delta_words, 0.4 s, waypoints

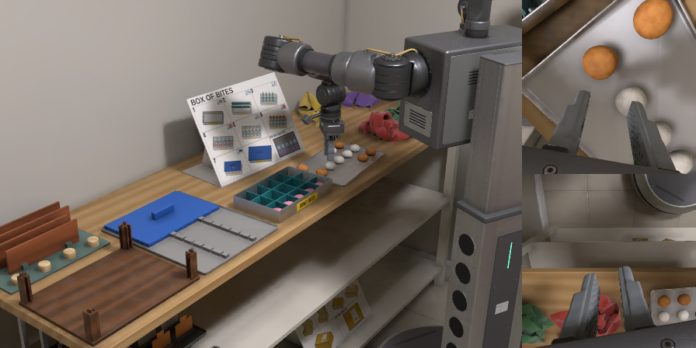R 678 674 2372, -1 100 1, -42 0 -91, 20. L 218 919 2230, 0 100 0, -13 0 99, 37. Camera 991, 0 41 91, 100 1 0

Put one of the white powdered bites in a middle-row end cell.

R right 0 tipaway 0 L right 10 down 17 away 32 tipaway 0
